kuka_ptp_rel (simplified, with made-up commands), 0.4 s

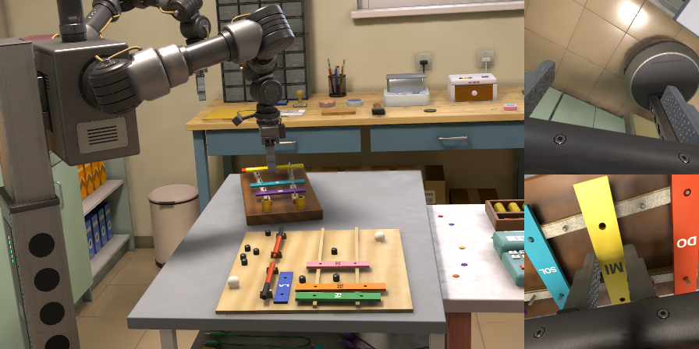R joints 105 9 -119 96 -62 12 -160, 524 -91 878, 0 0 -100, 40 92 0, 25. L joints 129 38 -124 109 -73 26 136, 498 308 1035, 0 0 -100, -34 -94 0, 110. Torso joints 691. Base. Camera -385 -1871 1413, 43 86 -27, 89 -46 -7

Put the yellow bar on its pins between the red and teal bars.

R: PTP_REL {A1 -0.33, A2 -0.12, A3 -0.22, A4 -0.23, A5 0.25, A6 -0.25, A7 -0.63}
R: GRIP(19.4)
